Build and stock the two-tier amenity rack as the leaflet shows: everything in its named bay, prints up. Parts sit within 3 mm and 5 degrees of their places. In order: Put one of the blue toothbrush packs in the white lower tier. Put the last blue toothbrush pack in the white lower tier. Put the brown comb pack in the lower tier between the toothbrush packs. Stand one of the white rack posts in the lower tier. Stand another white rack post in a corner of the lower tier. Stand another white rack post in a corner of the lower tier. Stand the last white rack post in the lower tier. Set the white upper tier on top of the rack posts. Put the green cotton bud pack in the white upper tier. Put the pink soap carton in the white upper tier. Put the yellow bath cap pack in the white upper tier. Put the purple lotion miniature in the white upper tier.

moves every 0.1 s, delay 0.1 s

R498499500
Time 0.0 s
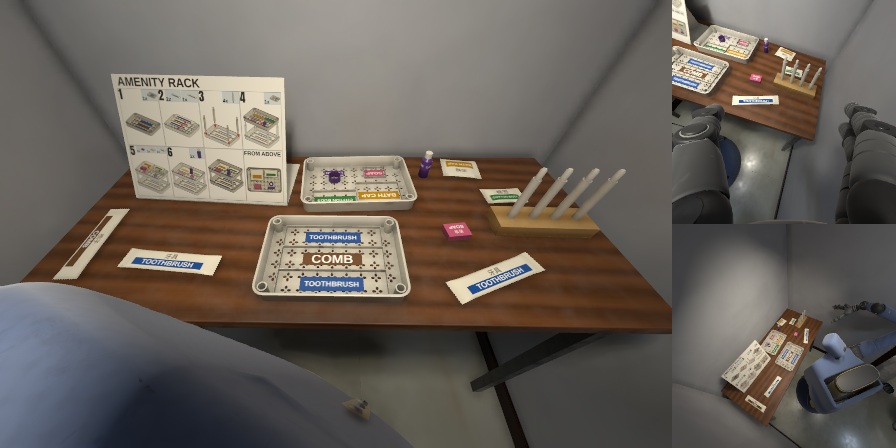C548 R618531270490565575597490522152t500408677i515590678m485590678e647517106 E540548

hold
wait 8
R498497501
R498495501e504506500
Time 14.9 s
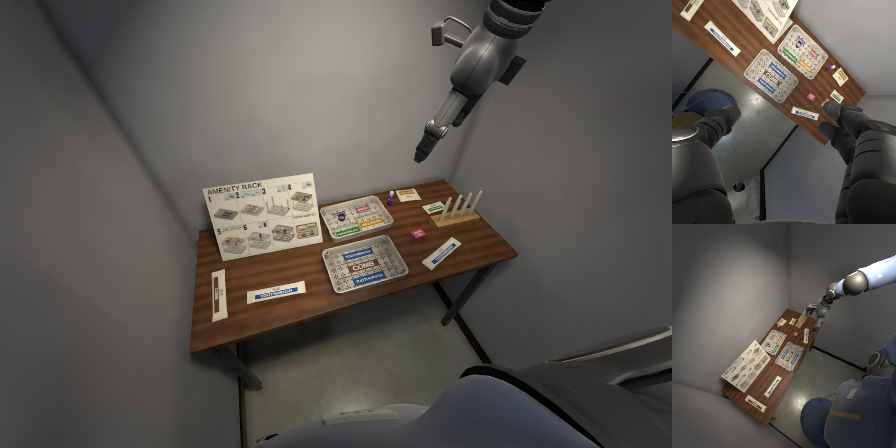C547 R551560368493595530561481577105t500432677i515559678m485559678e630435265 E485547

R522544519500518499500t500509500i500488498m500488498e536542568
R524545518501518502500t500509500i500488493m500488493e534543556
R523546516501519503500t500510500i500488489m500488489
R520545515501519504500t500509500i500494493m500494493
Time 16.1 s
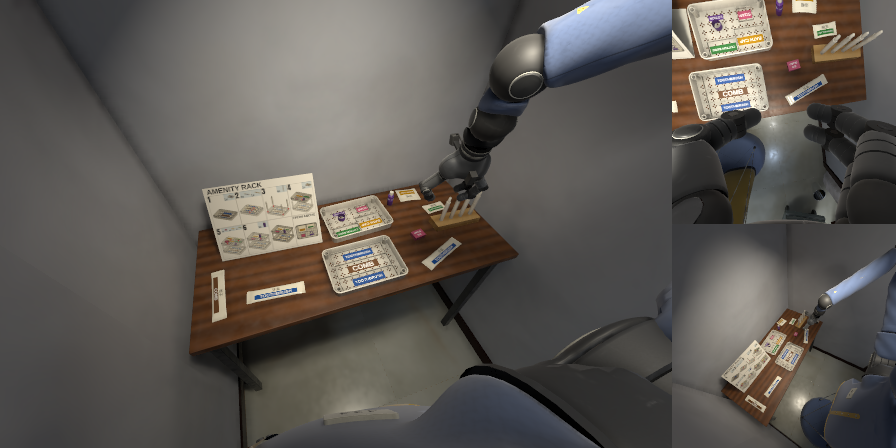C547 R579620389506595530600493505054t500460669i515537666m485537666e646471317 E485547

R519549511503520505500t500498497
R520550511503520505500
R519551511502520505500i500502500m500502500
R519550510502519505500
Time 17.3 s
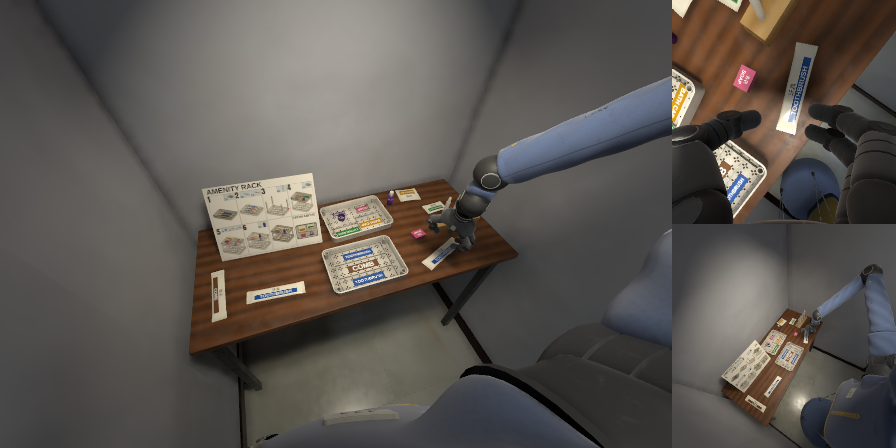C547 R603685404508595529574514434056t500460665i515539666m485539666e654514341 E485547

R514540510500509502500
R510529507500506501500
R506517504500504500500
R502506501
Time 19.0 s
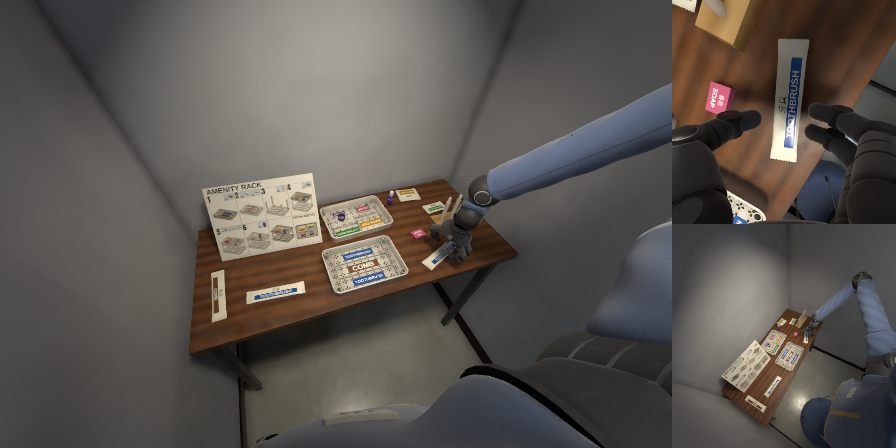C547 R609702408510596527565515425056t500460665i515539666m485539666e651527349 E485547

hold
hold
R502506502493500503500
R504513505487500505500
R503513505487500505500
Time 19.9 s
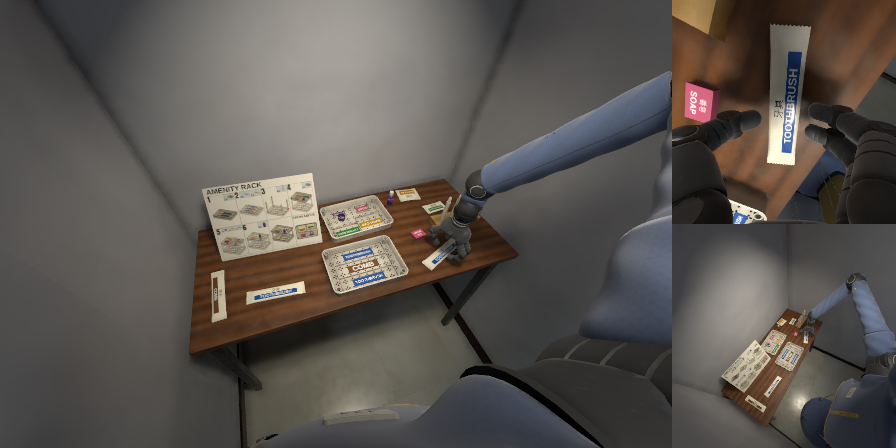C547 R611708410503600509564505423056t500460665i515539666m485539666e645529354 E485547

R499506500496500502500e454487532
R500504501496500501500e444484535
R501500501e457489525
Re481498511
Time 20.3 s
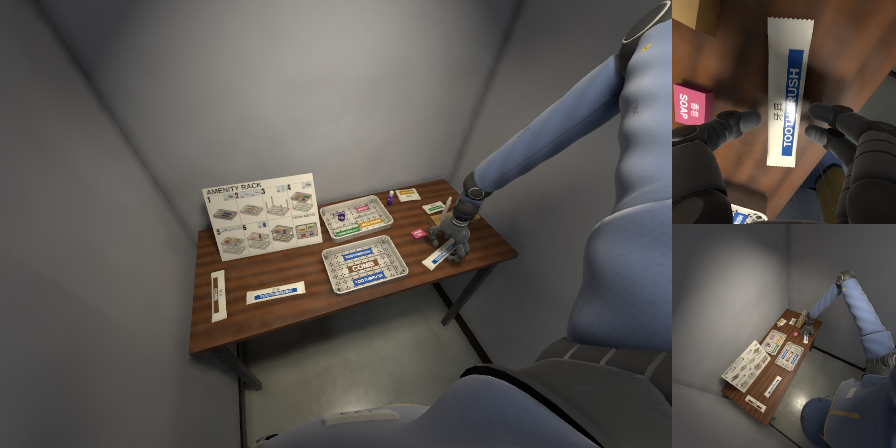C547 R611711411501600502564501423056t500460665i515539666m485539666e627522366 E485547

hold
hold
hold
hold
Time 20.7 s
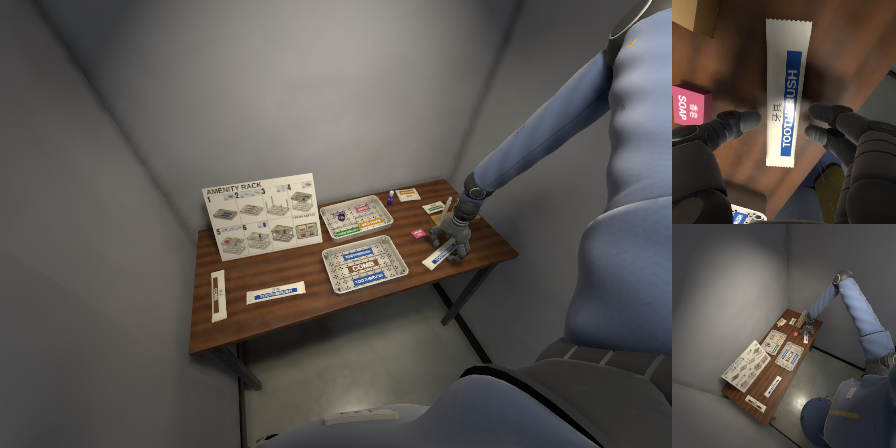C547 R612711410500600502564502423056t500460665i515539666m485539666e623521368 E485547

hold
R499498499
R500497499
Re501505500
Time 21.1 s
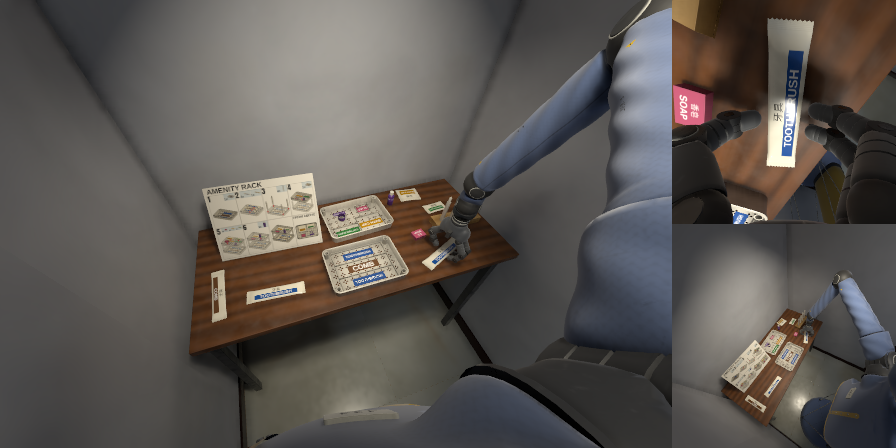C547 R612711410501600502564501423056t500460665i515539666m485539666e623521368 E485547

Re501506498
Re502507497
Re502507496
Re502507496
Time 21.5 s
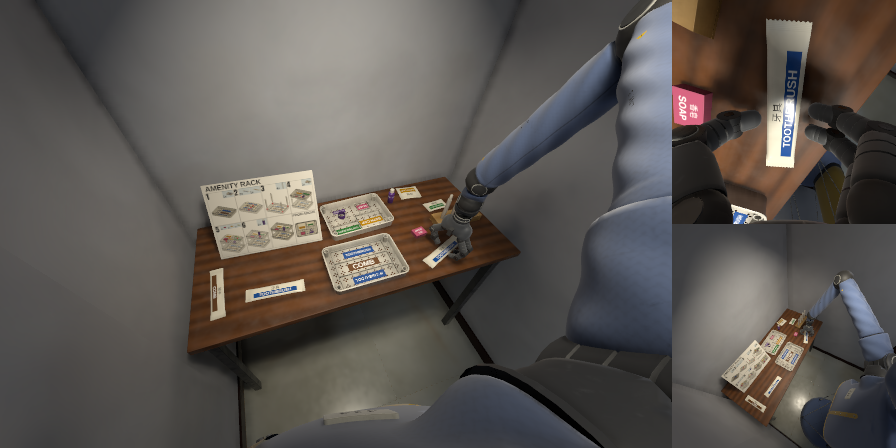C547 R612707410501600502564501423056t500460665i515539666m485539666e623517367 E485547

Re501508496
Re501507497
R500499498e501507499
Re501507500
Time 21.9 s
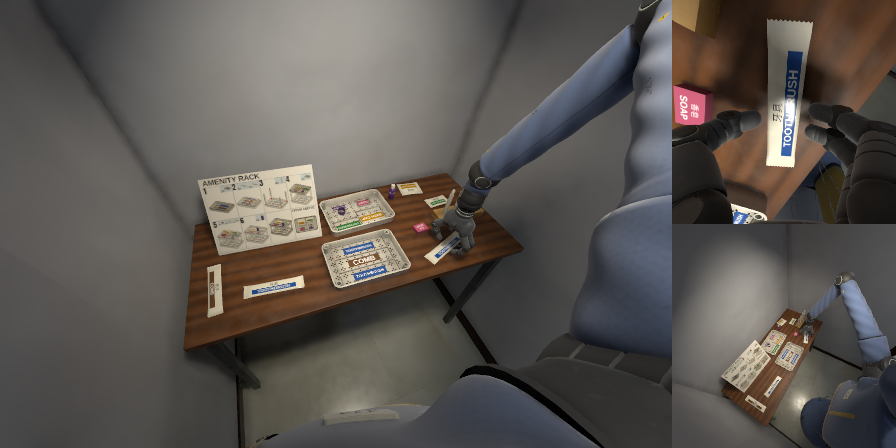C547 R612700411501600502564502423056t500460665i515539666m485539666e624512365 E485547

hold
hold
hold
hold
R499502501498500501500e502511503
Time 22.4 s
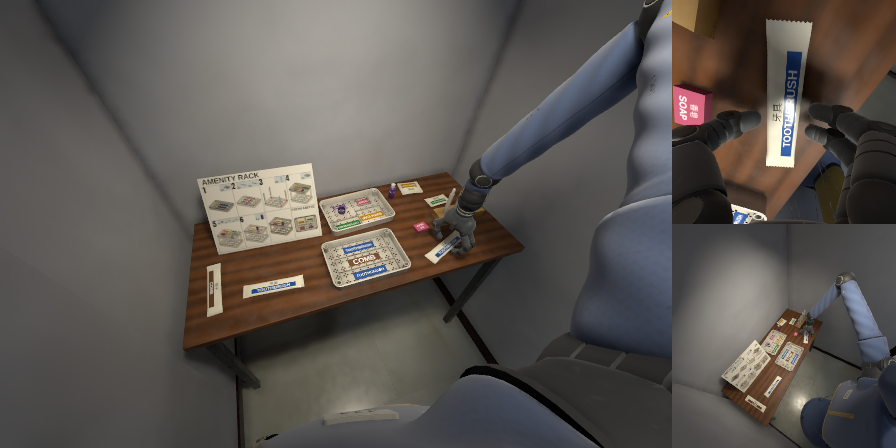C547 R612699411501600502564501423056t500460665i515539666m485539666e624511364 E485547

R500506502e505517503
R500509501498500500500e507519502
R500509499t500502497i500496494m500496494e509518500
R500505499500500500500t500505494i500495494m500495494
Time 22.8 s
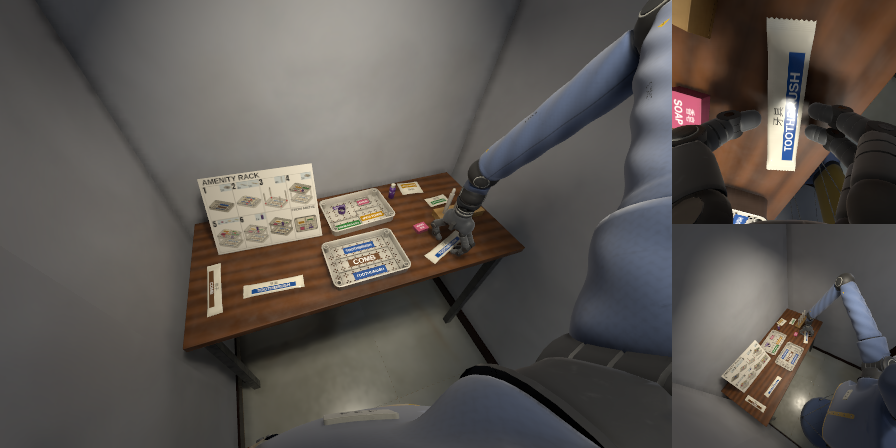C547 R612702411500600500564500423056t500460665i515539666m485539666e626515365 E485547

R499502499i500495495m500495495
R499501498i500496498m500496498
R499502498i500496500m500496500
R500502499t500501500i500495500m500495500
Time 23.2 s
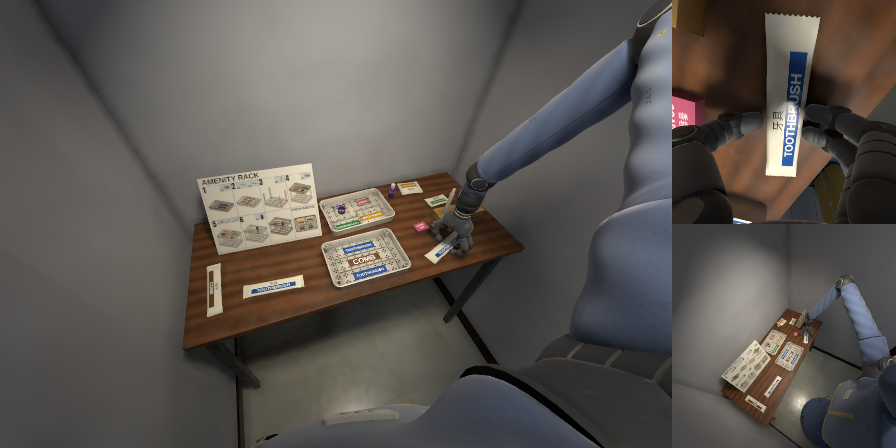C547 R612704411500600500564500423046t500465659i515533660m485533660e627518365 E485547

R500502499t500502500i500495500m500495500
R500501499t500499502i500499500m500499500
R500502499t500501501i500499499m500499499
Rt500502500i500499499m500499499
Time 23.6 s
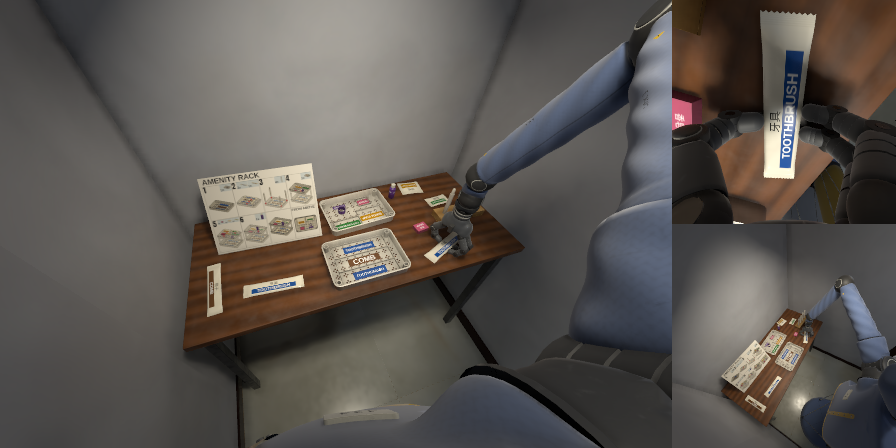C547 R612705411500600500564500423043t500465659i515530660m485530660e628518365 E485547

Rt500503499i500498500m500498500
Rt500503499i500498500m500498500
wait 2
R499498499
R499497499
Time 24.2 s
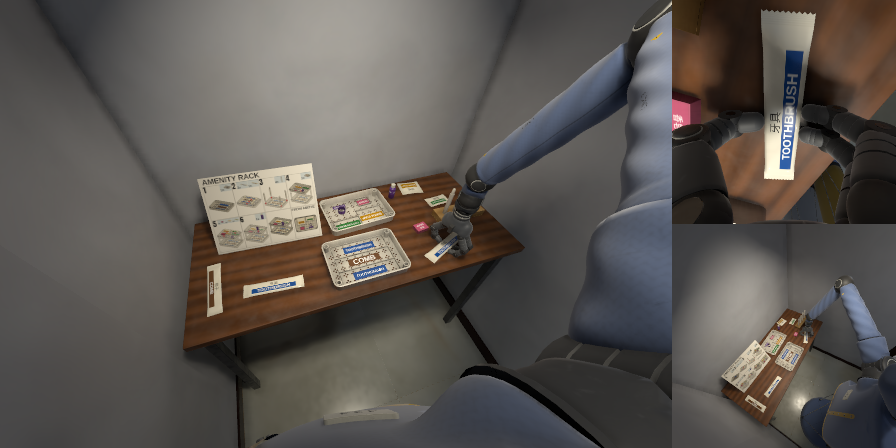C547 R612706411500600500564500423042t500465659i515529659m485529659e627519365 E485547

R499496499
R500495499t500502499
R500492499t500504499i500497500m500496500
R500489498i500496499
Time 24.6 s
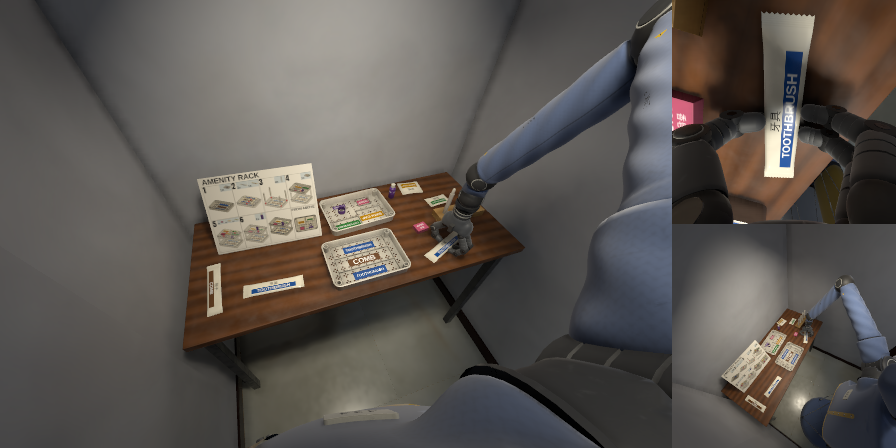C547 R612705411500600500564500423039t500467658i515528660m485528660e628518365 E485547

R500479495503501499500m500496499
R501470490507502497500
R505465481512504495500
R508467471515505493500
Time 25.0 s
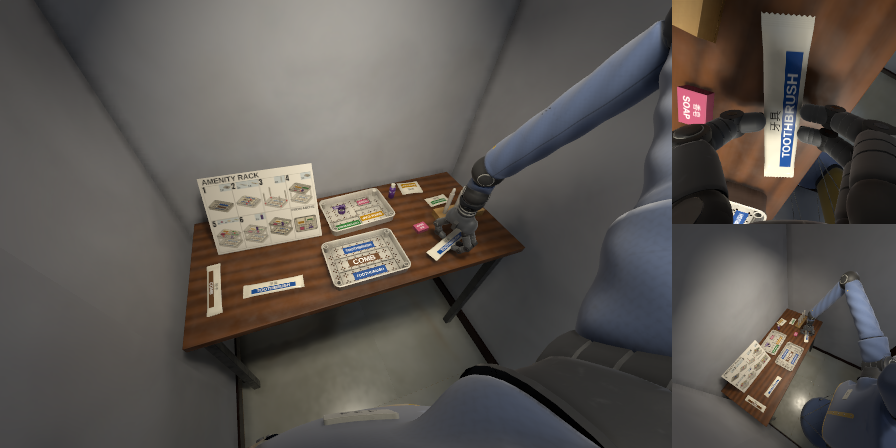C547 R613696409502600506562504422038t500467659i515528660m485528660e631511360 E485547

R511476464515506494500
R512485462514505494500e525493475
R510494468510504496500e518502484
R506498478506502497500
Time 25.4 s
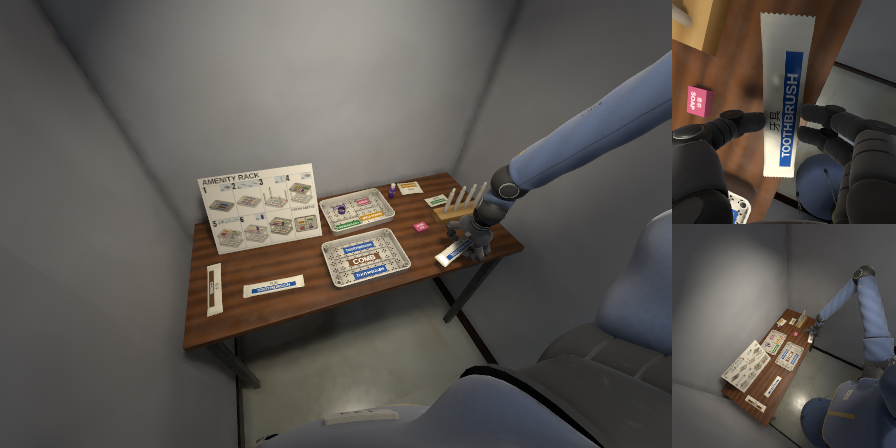C547 R618687396512596526557515419039t500467659i515528660m485528660e642503348 E485547

R503500488
hold
hold
hold
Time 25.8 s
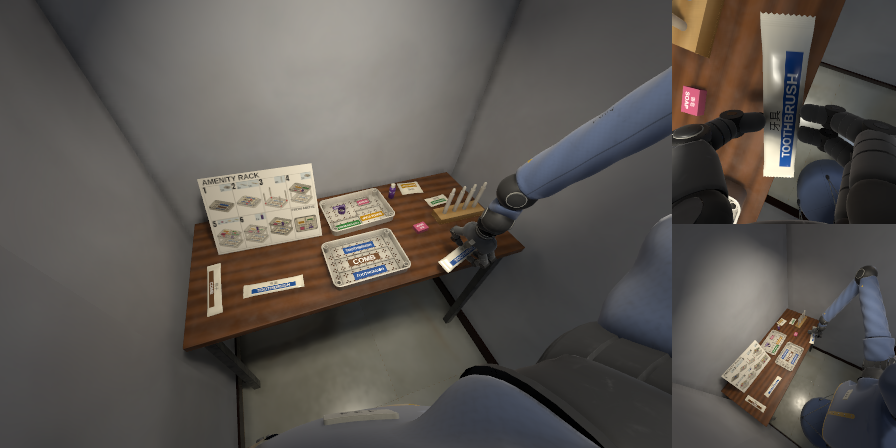C547 R619687392513595530557517419039t500466659i515528660m485528660e645503345 E485547

R499496499
R499489499e501495501
R499481499e502486501
R499475499e502481501
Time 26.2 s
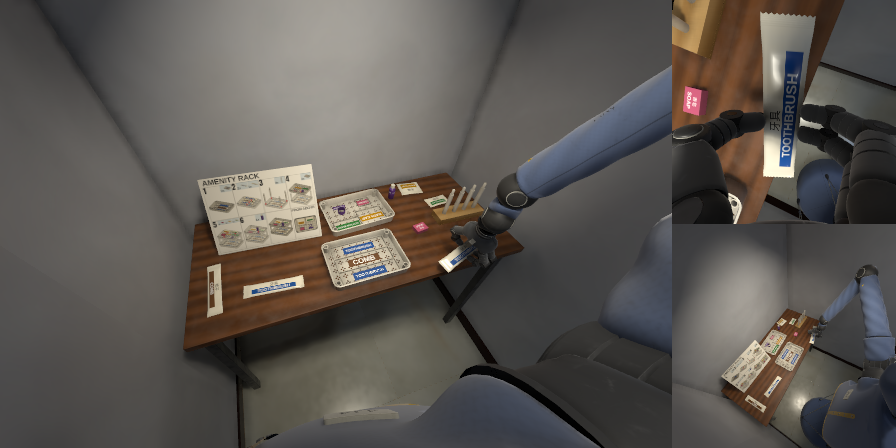C547 R619687392513595529557517419039t500466659i515528660m485528660e645504345 E485547

R499477498e502482501
R499481499e501486501
R499488499e501493501
hold
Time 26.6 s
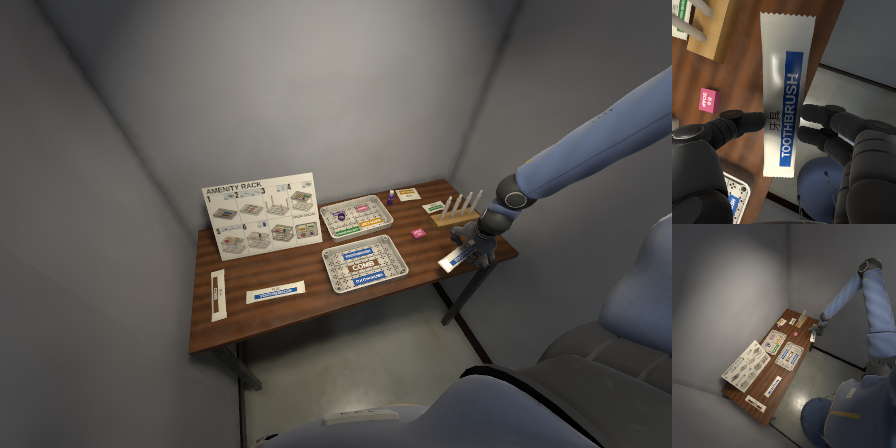C547 R619687392513595529557517419039t500466659i515528660m485528660e645503345 E485547

hold
hold
R499498499
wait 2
R500498499
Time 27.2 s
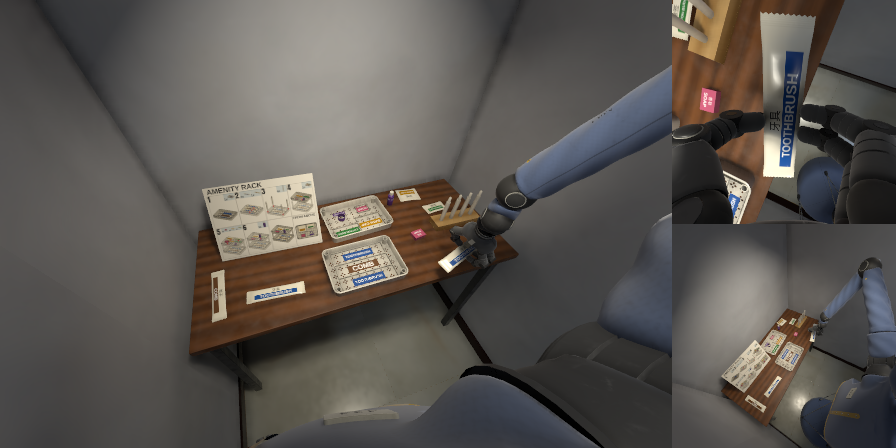C547 R619688392513595529557517419039t500466659i515528660m485528660e645503345 E485547

R502497499
R503496499500501500500e510505493
R504495499e513507490
R505495500501502500500e515507488
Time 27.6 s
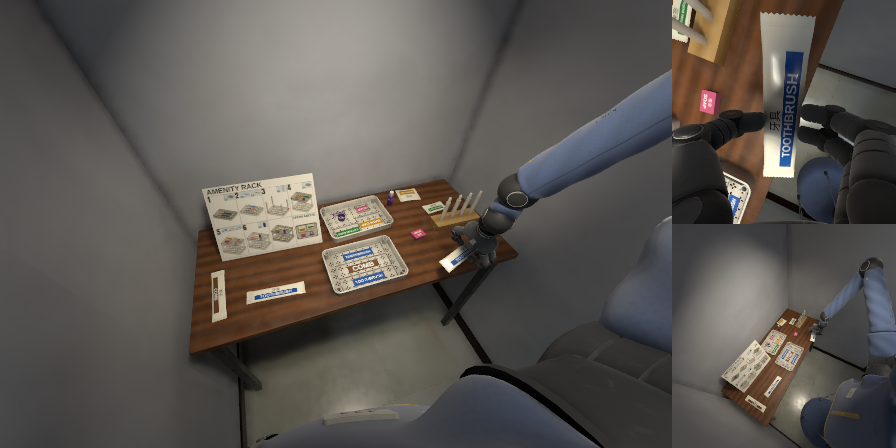C547 R620687392514595529556517419039t500466659i515528660m485528660e646503344 E485547

R506495500e516508487
R507494500500502500500e518509485
R508493500e520510483
R508493500500502500500e522513481
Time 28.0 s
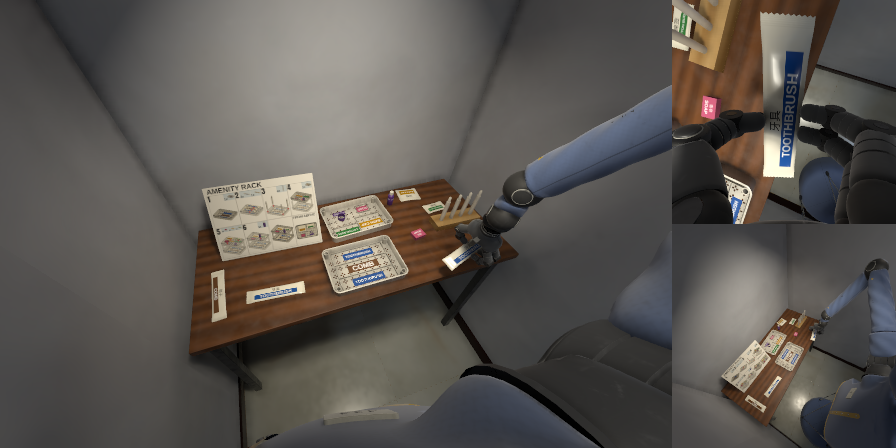C547 R622685392514595529554517418039t500466659i515528660m485528660e652505338 E485547

R508494499e522514480
R509494499501502500500e522516479
R509493499501502500500e524518476
R508493498500502499500e524520476
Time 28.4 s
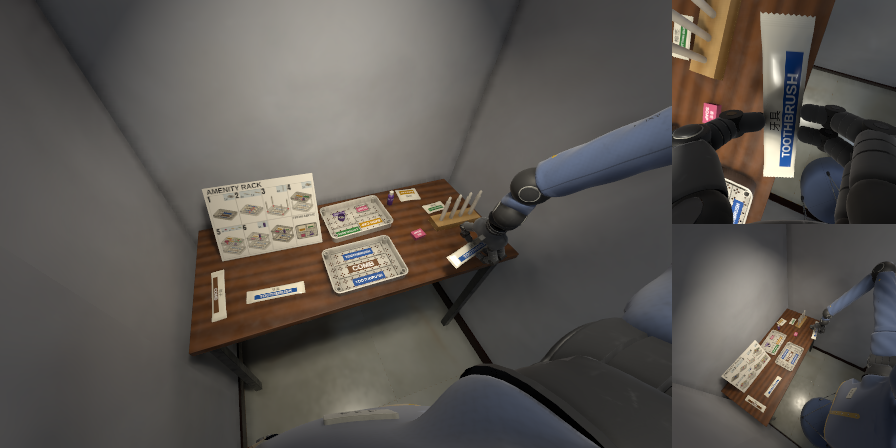C547 R627683393514595529552518416039t500466659i515528660m485528660e661509330 E485547

R507494498500502499500e524523476
R507495498500503500500e523525476
R506496498e523528475
R504496497500502500500e521530476
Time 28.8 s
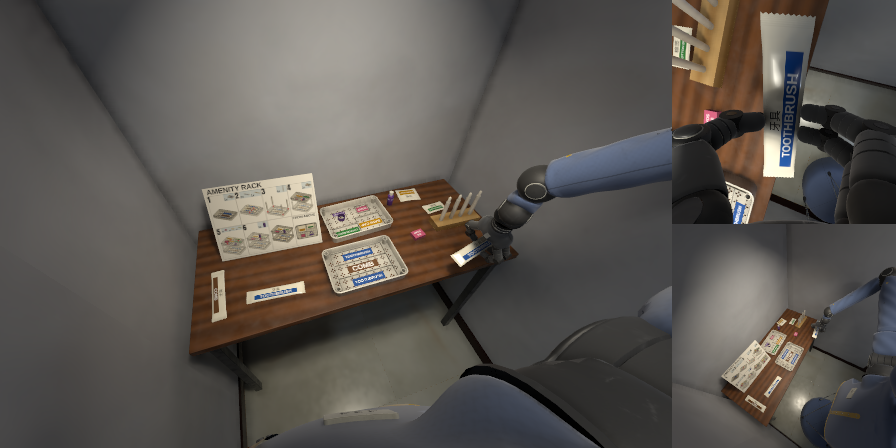C547 R630682393515595529549518415039t500466659i515528660m485528660e671517319 E485547

R503496497e520534476
R502497497501502499500e519535476
R501498497e517538478
R498498497e515538479
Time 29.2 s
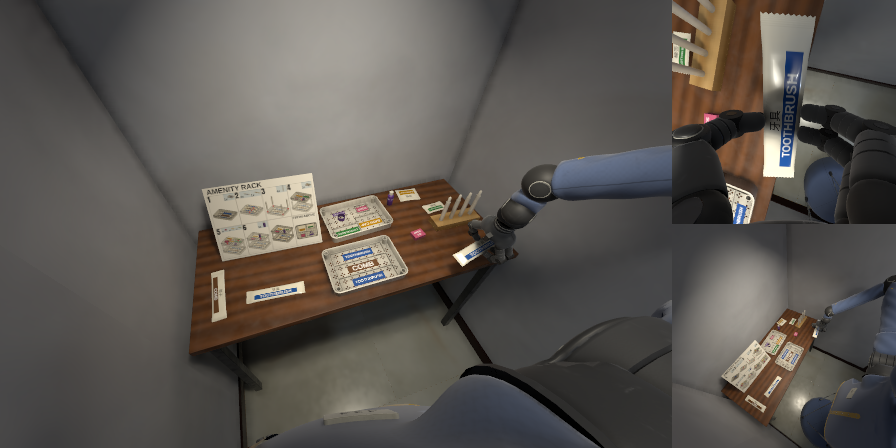C547 R631681392516594529547518414039t500466659i515528660m485528660e679529309 E485547

R496498498e513538480
R492499498500500500500e510539484
R489500498e508542485
R490500499e507542487
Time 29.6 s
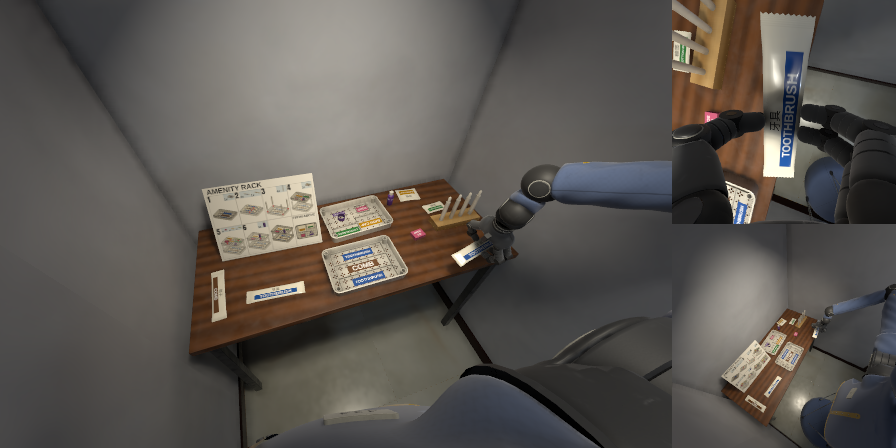C547 R629681392515595529547518414039t500466659i515528660m485528660e684543302 E485547

R492499499t500505498i500498500m500497499e505539485
R494499499500499500500e503536486
R493499500e502536489
R492498501501499500500e500536490
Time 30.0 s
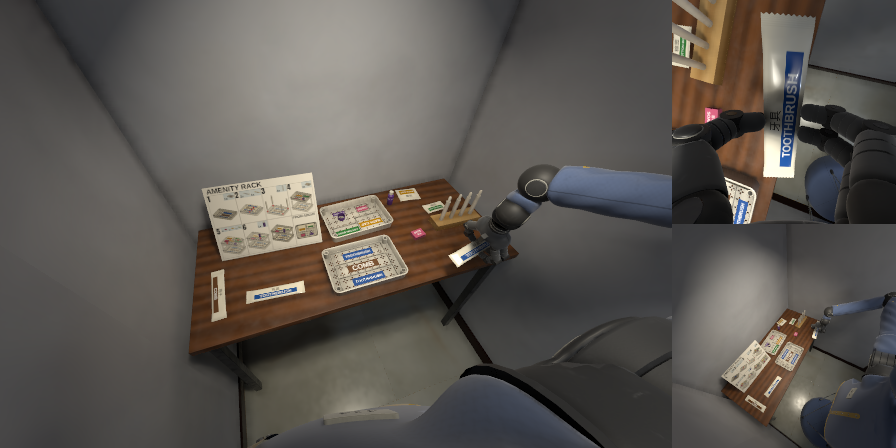C547 R627681391515595529548518414039t500466659i515528660m485528660e686558297 E485547

R491500500e499539491
R492500500500499499500e498532495
R492499501e498526497
R492498501500499500500e498522496
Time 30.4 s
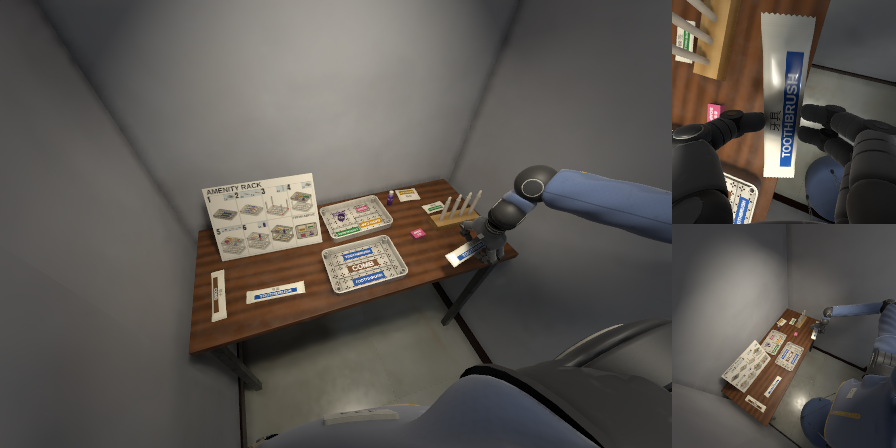C547 R623682392515594529549519415039t500467659i515528660m485528660e686572294 E485547

R493499500500499500500e499517496
R494499499e498515498
R494499499e499513498
R495498500500499500500e499510498
